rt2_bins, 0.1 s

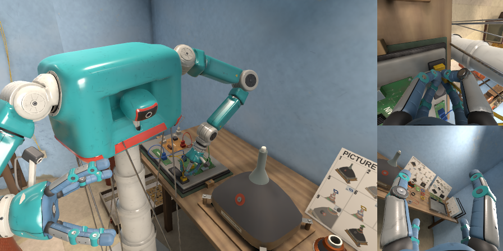R 440 -319 502, 53 84 -7, 85 -53 1, 126, tips 0 -73 123, 72 0 123, 0 72 123, -72 0 123. L 116 218 73, -20 -41 -89, 47 -84 28, 2, tips 0 11 121, 5 0 122, 0 -5 123, -12 0 122. Base. Camera 742 -454 801, -59 65 -47, 74 67 0

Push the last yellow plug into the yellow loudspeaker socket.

0 128 128 128 128 128 128 0 128 128 128 128 128 128 128 128 128 128 128 128 127 127 127 128 128 128 255 128 128 128 128 128 128 128 128 128 128 128 128 128 128 128
